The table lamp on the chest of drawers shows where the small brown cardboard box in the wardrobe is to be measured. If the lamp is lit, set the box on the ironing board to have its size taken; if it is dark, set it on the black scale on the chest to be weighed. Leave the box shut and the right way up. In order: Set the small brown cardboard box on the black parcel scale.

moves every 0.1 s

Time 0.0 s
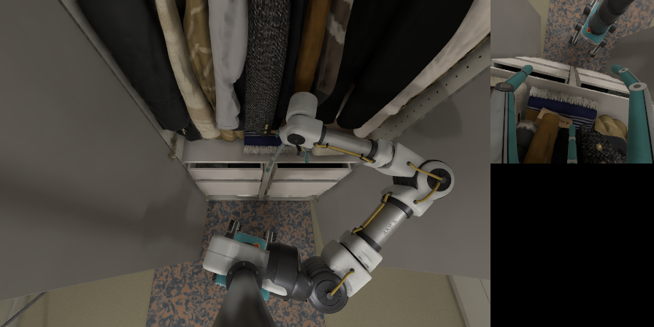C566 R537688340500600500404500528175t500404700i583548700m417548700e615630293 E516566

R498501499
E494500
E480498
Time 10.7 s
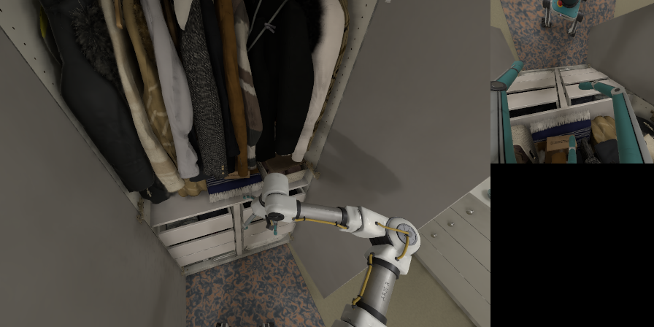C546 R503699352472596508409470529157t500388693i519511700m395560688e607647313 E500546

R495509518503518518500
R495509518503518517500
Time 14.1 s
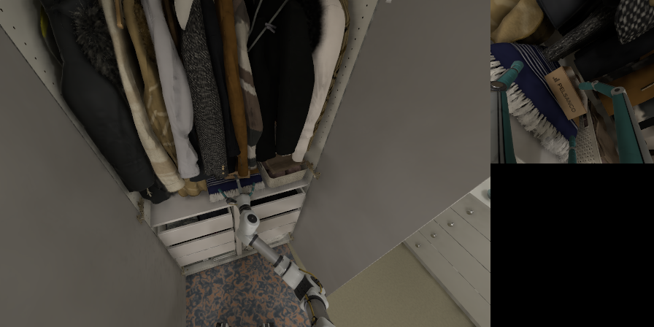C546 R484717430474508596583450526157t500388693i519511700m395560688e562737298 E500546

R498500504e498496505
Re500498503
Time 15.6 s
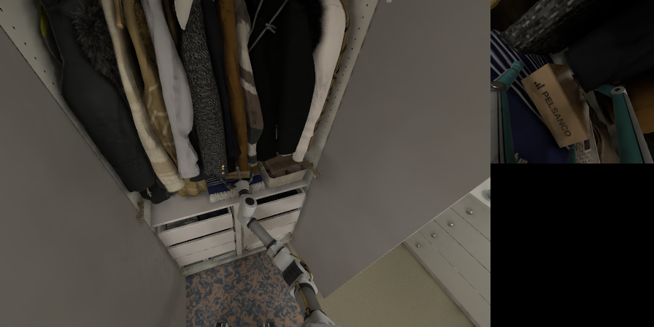C546 R483718453475508597583450525157t500388693i520511699m395560688e550728309 E500546

Ri499500500
hold
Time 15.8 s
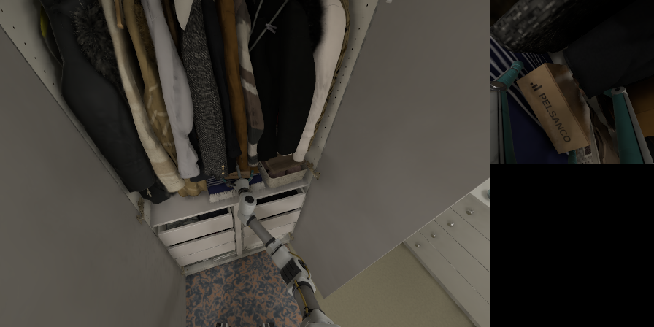C546 R483719455475508597583450526157t500388693i520511699m395560688e548727310 E500546

hold
hold
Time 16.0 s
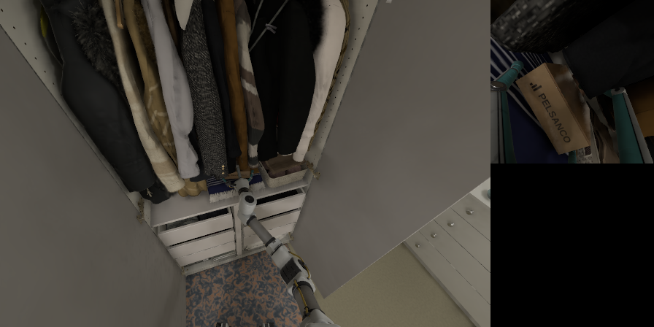C546 R483719456475508597583450526157t500388693i519511699m395560688e548727310 E500546

hold
hold
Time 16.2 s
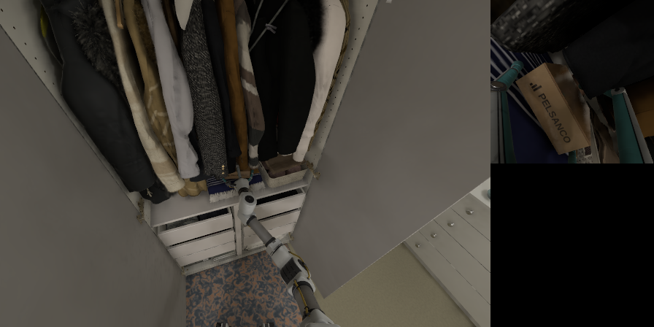C546 R483719456475508596583450526157t500388693i519511699m395560688e548727310 E500546

R500499499
hold
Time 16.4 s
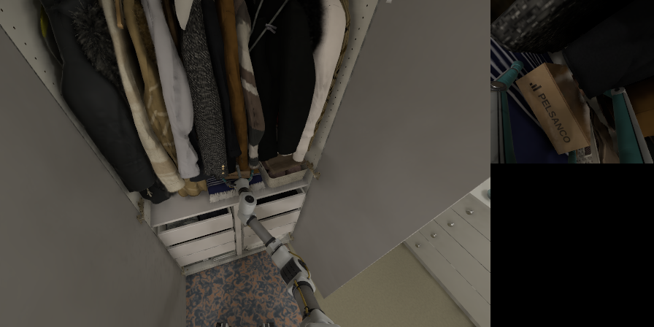C546 R483719456475508596583450526157t500388693i519511699m395560688e548727310 E500546

hold
Ri500501500
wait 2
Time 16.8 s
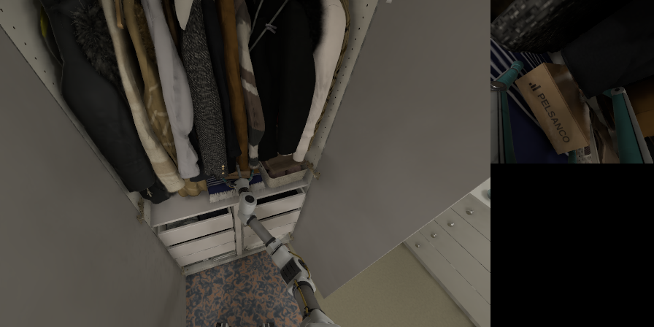C546 R483719456475508597583450526157t500388693i519511699m395560688e549727310 E500546

Rt500512505m514492508
Rt500517507
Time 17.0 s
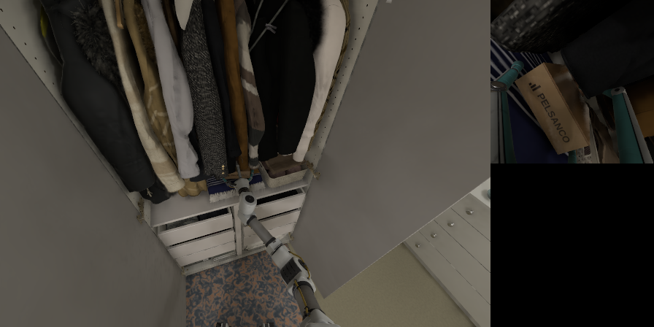C546 R483719456475508597583450526152t500391694i519511699m399559690e549727310 E500546

Rt500517506m514492507
Rt500517505m514491506
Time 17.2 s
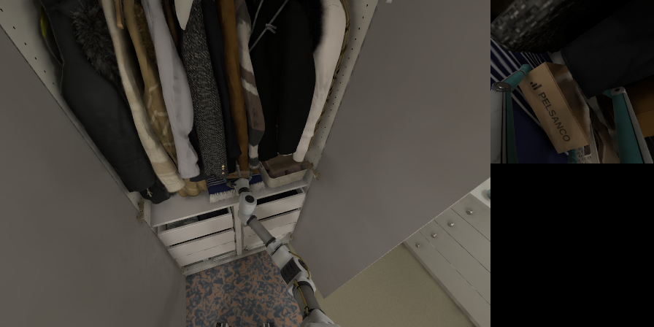C546 R483719456475508596583450526139t500402698i519511699m408554695e549727310 E500546

Rt500517505m514490506
Rt500517505m513489506
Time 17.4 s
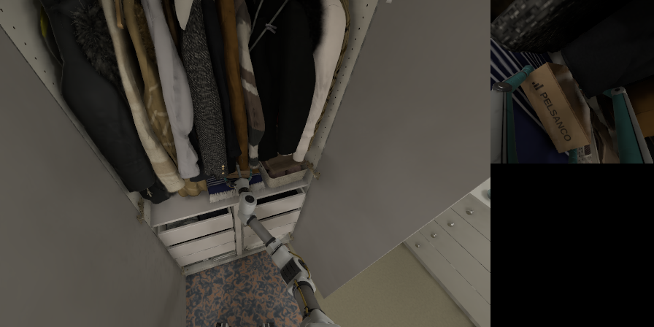C546 R483719456475508596583450526135t500406700i519511699m410555695e549727310 E500546

Rt500517504m512488506
Rt500516504
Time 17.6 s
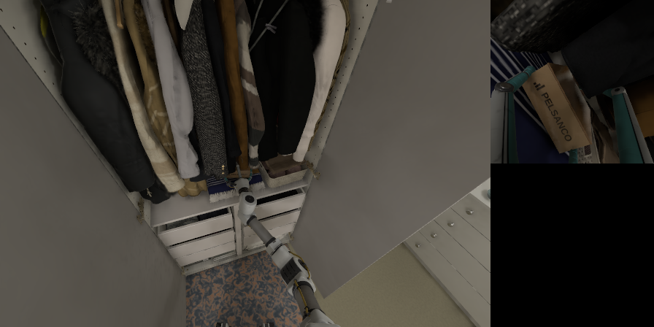C546 R483719456475508596583450526133t500409701i519511699m410556695e549727310 E500546

Ri500499500m513486507
Rt500512503m515486507
hold
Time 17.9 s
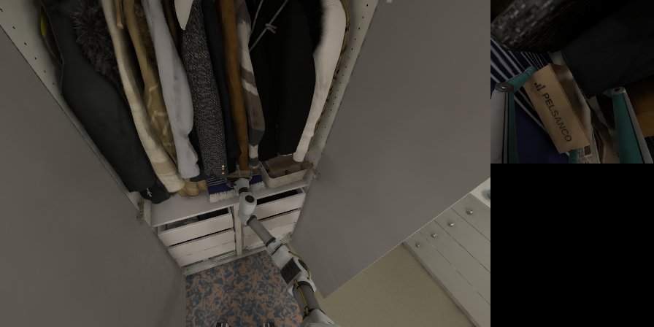C546 R483719456475508596583450526133t500411701i519511699m409556695e549727310 E500546

hold
R499496499
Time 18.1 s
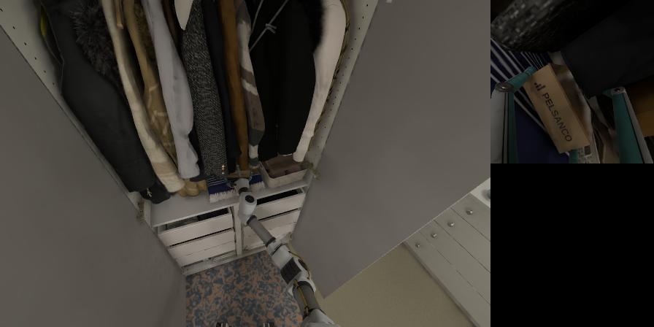C546 R483719456475508596583450526132t500411701i519510699m410556695e549727310 E500546

R499493498
R500491494
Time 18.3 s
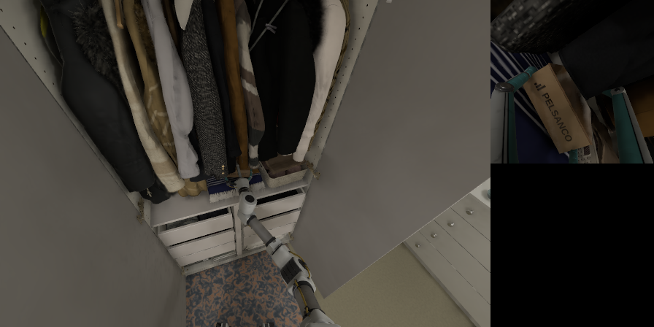C546 R483718456475508596583450526132t500411701i519510699m410556695e549727310 E500546

R502492489
R504494481
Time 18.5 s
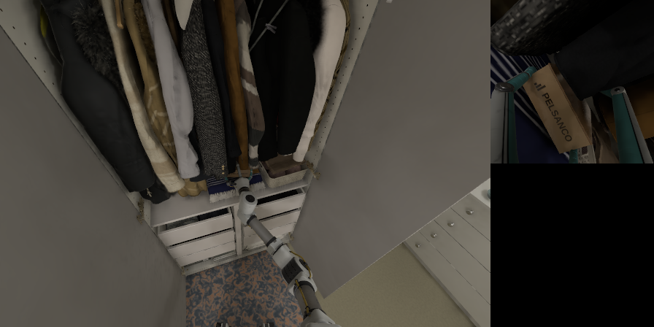C546 R483716454475508597583450526132t500411701i519510699m410556695e550727310 E500546

R504497477
R503499481
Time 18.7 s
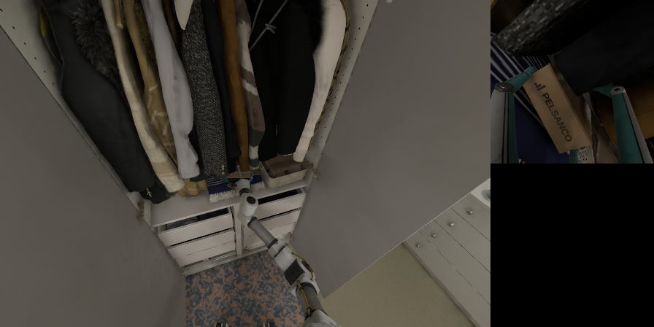C546 R484715451475508596583450526132t500411701i519510699m410556695e553729308 E500546

hold
hold
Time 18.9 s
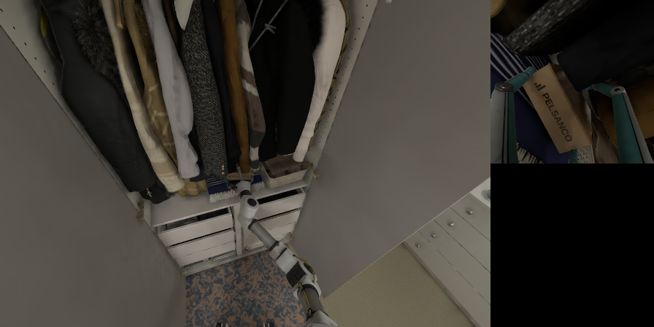C546 R485715449475508596583450526132t500411701i519510699m410556695e555730307 E500546

hold
hold
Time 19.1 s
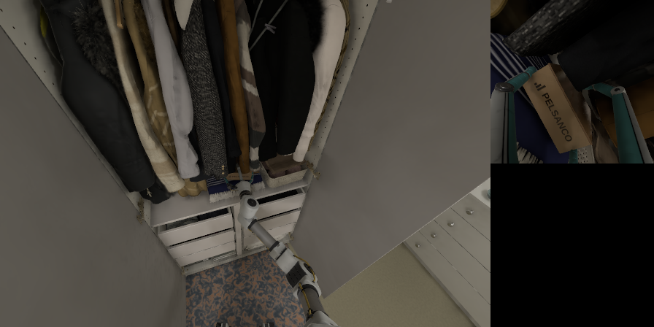C546 R485716448475508596583450526132t500411701i519510699m410556695e555730307 E500546

R501499485e511503496
R503500469e520509488
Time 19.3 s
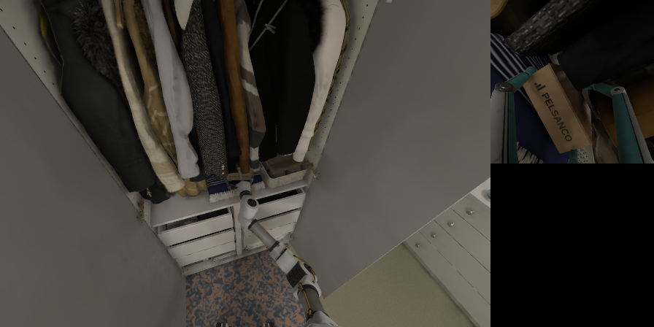C546 R485715447475508596583450526132t500411701i519510699m410556695e555730307 E500546

R506500451e529516478
R508500440e531520471
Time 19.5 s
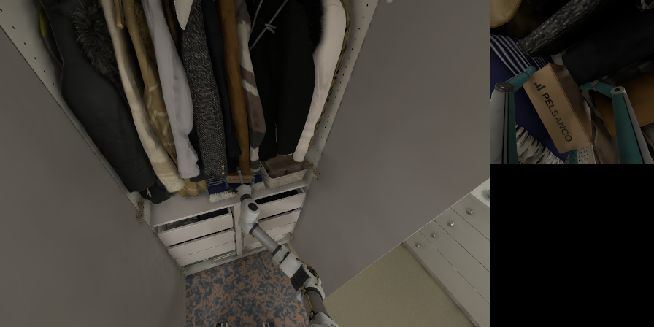C546 R486715440475508596583450526132t500411701i519510699m410556695e560733303 E500546

R509500434e531521467
R509501432e530520464
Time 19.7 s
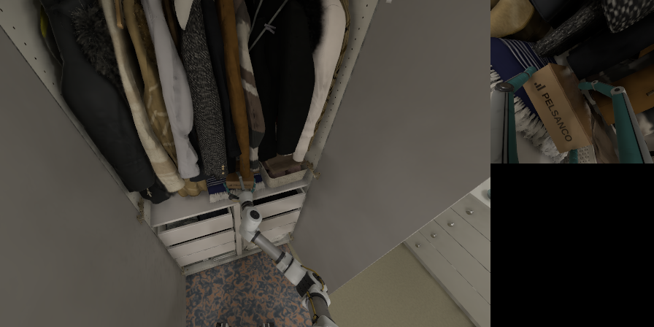C546 R488715430475508596583451526132t500411701i519510699m410556695e566736298 E500546

R513501432501501499500e529519463
R519501434501503500500e529517461
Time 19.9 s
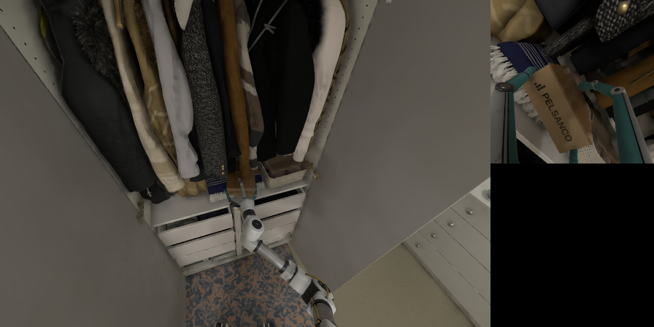C546 R489716418475508596583450526132t500411701i519510699m410556695e570740291 E500546

R529501441501504500500e533513460
R539501448501504500500e538508460
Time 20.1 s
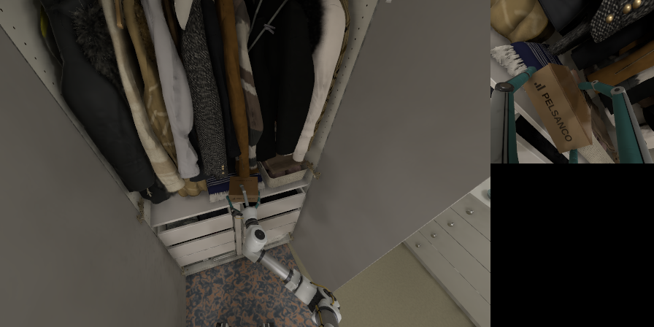C546 R494716408477508597583450524132t500411701i519510699m410556695e576743285 E500546

R549502457501505500500e543503460
R556503464500505500500
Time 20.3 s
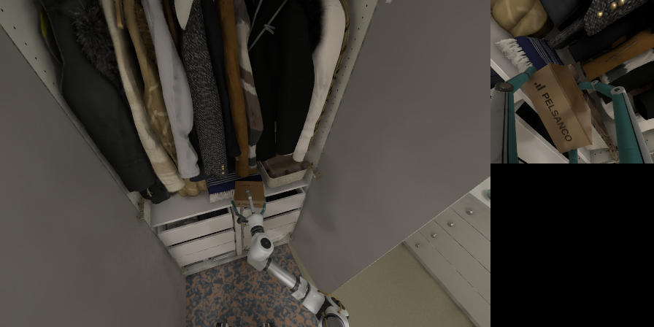C546 R502716400480508598584450522132t500411701i519510699m410556695e583744278 E500546

R559503468500506500500
R560503470501506499500e544491459
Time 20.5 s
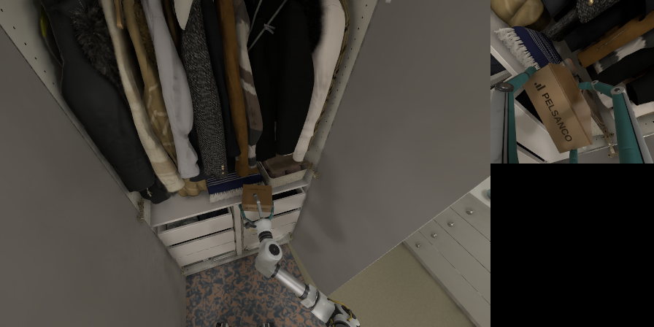C546 R512716395482508598585451519132t500411701i519510699m410556695e590743271 E500546

R560503470501507499500e544487458
R556503472501507499500e542484460
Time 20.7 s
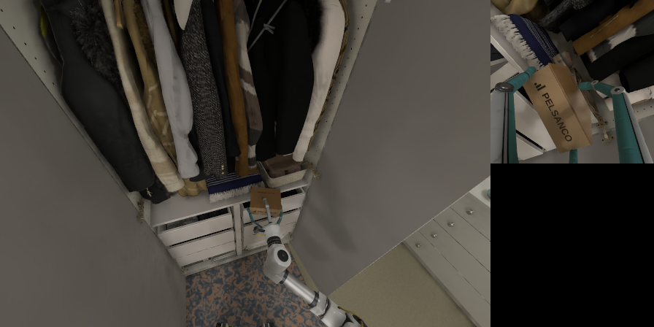C546 R523717390486508599585450516132t500411701i519510699m410556695e597741264 E500546

R539502480
R519501489
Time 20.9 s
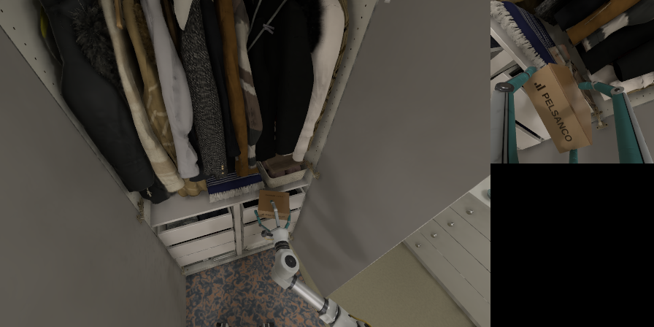C546 R531717386489508599585450513132t500411701i519510699m410556695e603739258 E500546

hold
hold
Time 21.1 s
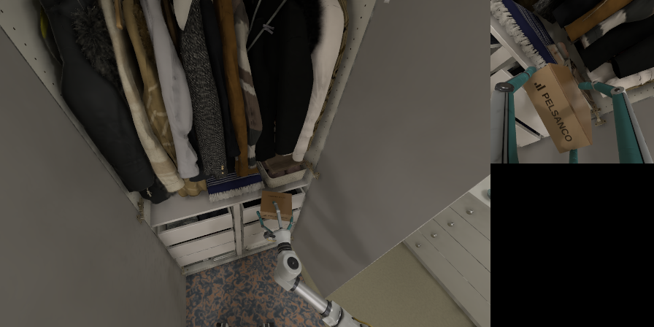C546 R533717386490508599585450512132t500411701i519510699m410556695e604738257 E500546

hold
R499500499 B498500497
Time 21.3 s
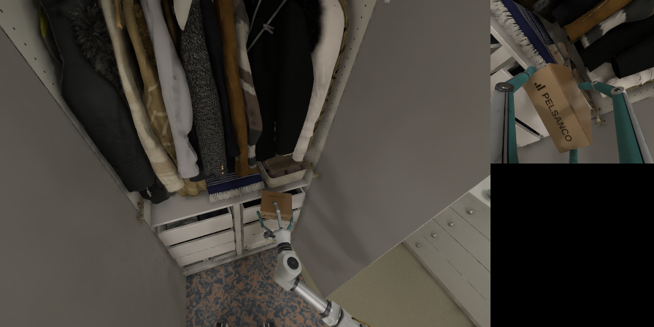C546 R533717385490508599586450512132t500411701i519510699m410556695e604738257 E500546

B491501489
B481501478
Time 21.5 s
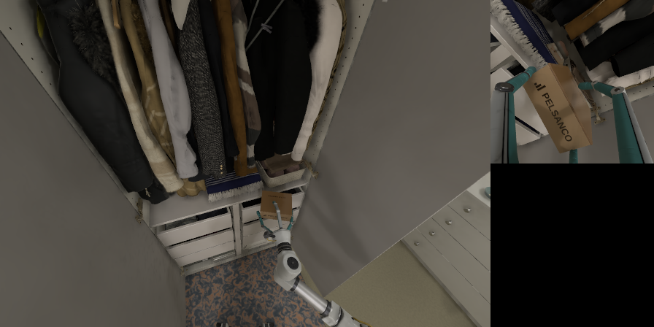C546 R533718385490508599586450512132t500411701i519510699m410556695e604738255 E500546

B470502467
B461504456
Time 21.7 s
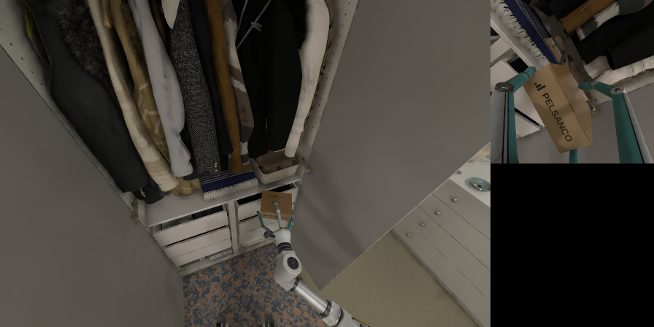C546 R533718385490508599586450512132t500411701i519510699m410556695e604738256 E500546

B453505446
B447506438
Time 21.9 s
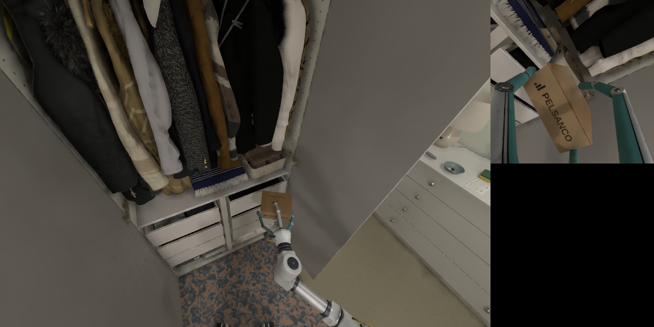C546 R533718385490508599586450512132t500411701i519510699m410556695e603738256 E500546

B441507432
B437508427
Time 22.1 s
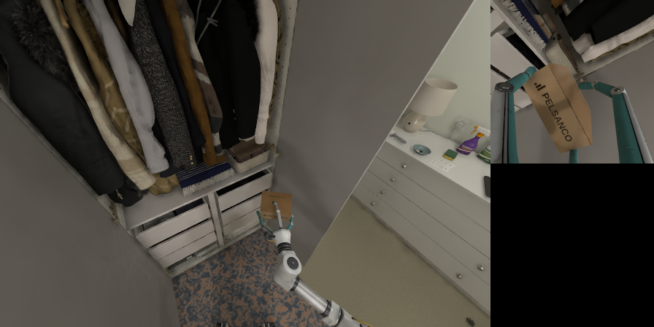C546 R532718385490508599586450512132t500411701i519510699m410556695e603738256 E500546

B435508425
B434509424
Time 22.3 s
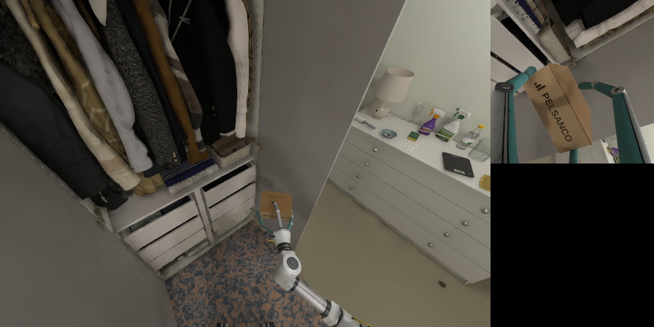C546 R532717385490507599586450512132t500411701i519510699m410556695e602738257 E500546

R497500500500501500500 B435509424
B437508427
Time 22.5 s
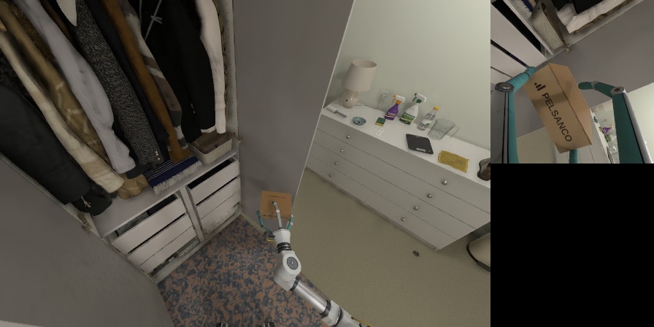C546 R532717386490508599586450512132t500411701i519510699m410556695e602739257 E500546

B441507431
B447506438
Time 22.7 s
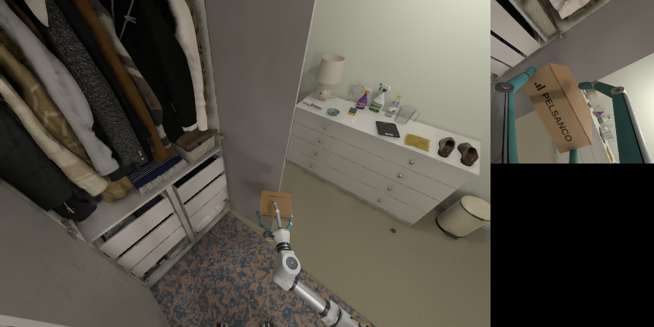C546 R532717386491508599586450512132t500411701i519510699m410556695e602739258 E500546

B454505446
B461504455
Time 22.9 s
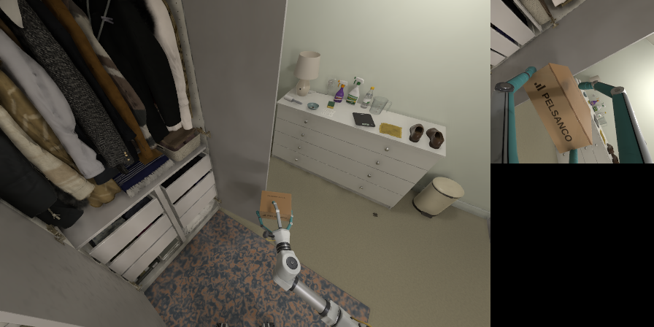C546 R532717386491508599586450512132t500411701i519510699m410556695e602739258 E500546

B470503465
B480502476
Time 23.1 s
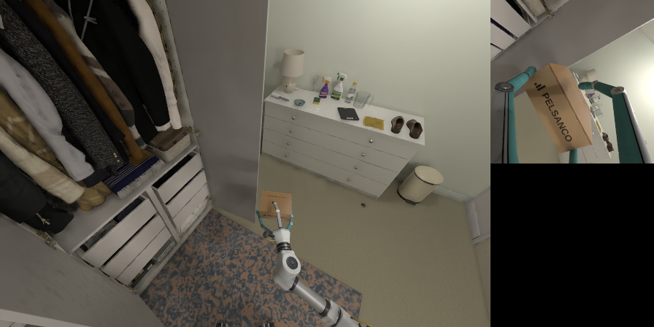C546 R532717386491507599586450512132t500411701i519510699m410556695e603739258 E500546

B490501488
B499500497
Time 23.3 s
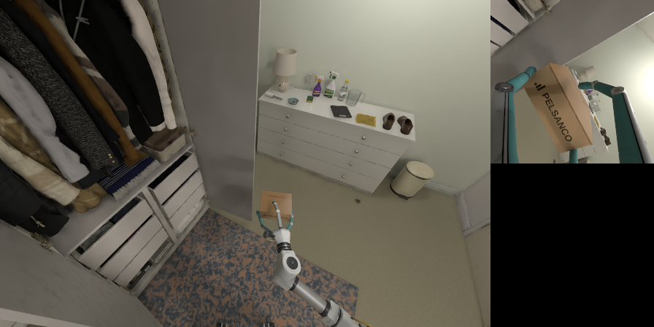C546 R533717386491508599586450512132t500411701i519510699m410556695e603739258 E500546

B504498500
B507496500
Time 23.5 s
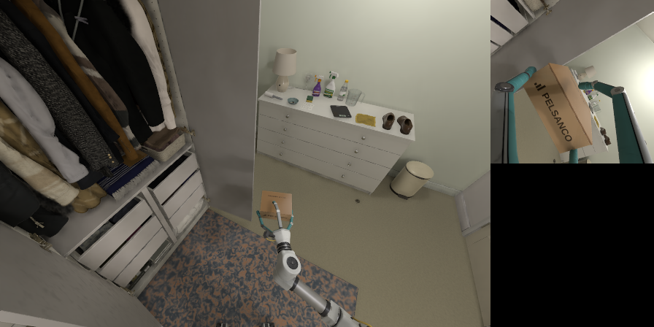C546 R533717386491508599586450512132t500411701i519510699m410556695e604739257 E500546

B510494499
B514492498
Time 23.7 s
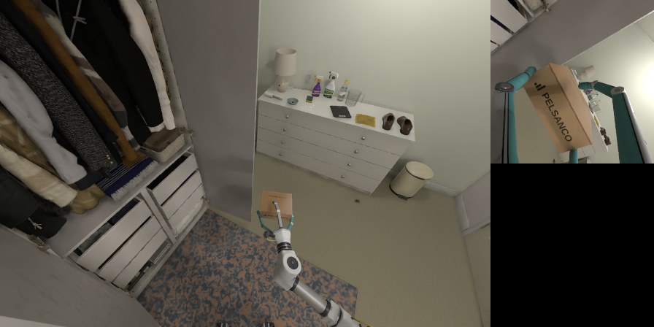C546 R534717386491508599586450512132t500411701i519510699m410556695e605739257 E500546

B517490497
B520489497
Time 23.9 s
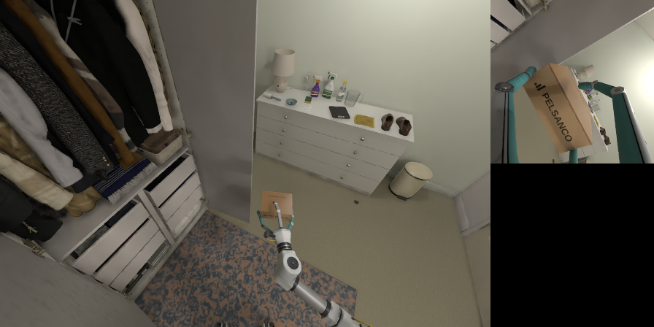C546 R534717386491508599586450512132t500411701i519510699m410556695e605739257 E500546

B523487497
B526485496
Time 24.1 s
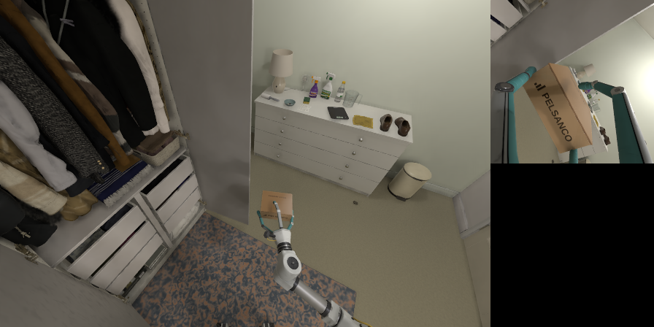C546 R534717386491508599586450512132t500411701i519510699m410556695e604739257 E500546

B529484496
B532482496
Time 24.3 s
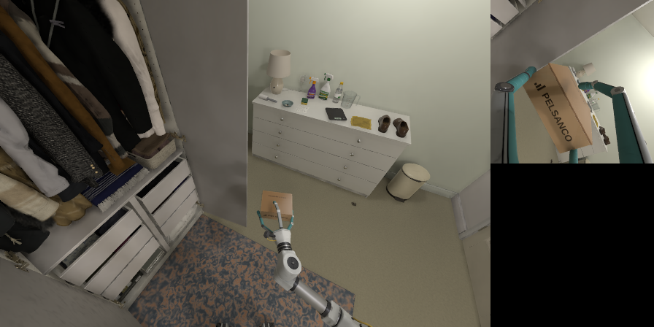C546 R534717386491508599586450512132t500411701i519510699m410556695e604739257 E500546

B534480495
B537478494
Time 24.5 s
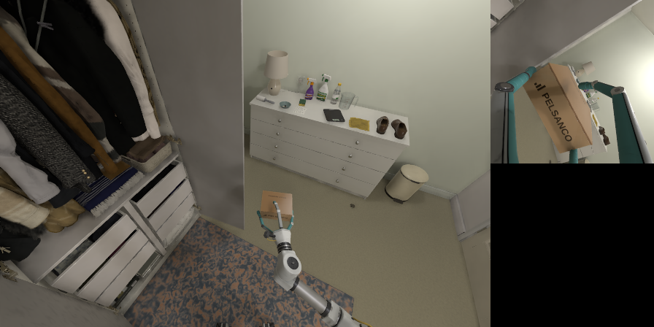C546 R534717386491508599586450512132t500411701i519510699m410556695e605739257 E500546

B540477494
B543476494
